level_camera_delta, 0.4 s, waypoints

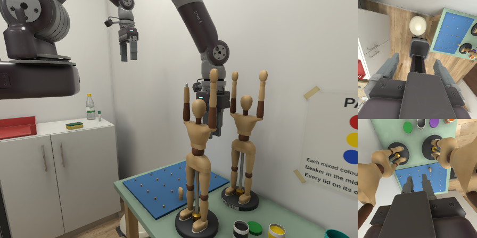R 99 159 549, 1 100 -1, -79 0 -61, 26. L -228 -90 911, 0 100 0, 61 0 -79, 94. Base. Camera 400, 0 21 98, 100 0 0

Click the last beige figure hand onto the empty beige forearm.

R411630522501499500500 L499500500500500500500 B500500500
